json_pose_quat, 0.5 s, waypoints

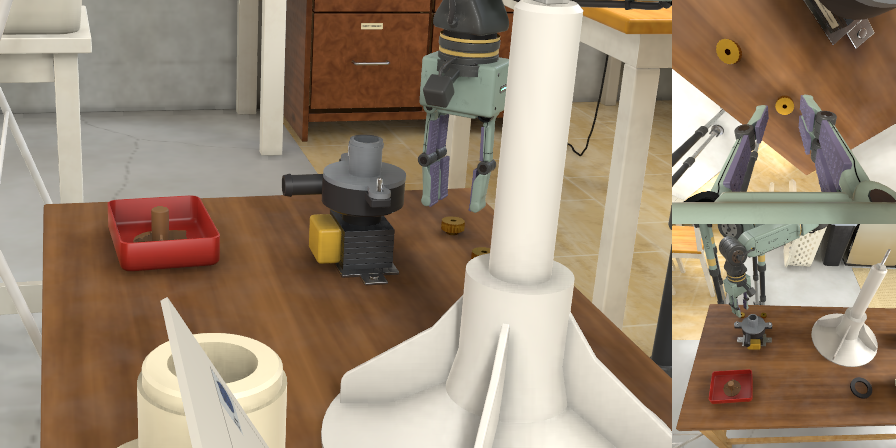R 567 -31 711, 0 0 -100, 56 -83 0, 38. Camera 1212 951 1106, -42 -83 -35, -90 44 4
{"arm": {"position": [0.567, -0.031, 0.711], "rotation": [0.001, 0.955, 0.295, 0.000], "gripper": 0.038}}

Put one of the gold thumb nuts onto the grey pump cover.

{"arm": {"position": [0.567, -0.032, 0.683], "rotation": [-0.003, 0.956, 0.293, -0.002], "gripper": 0.015}}
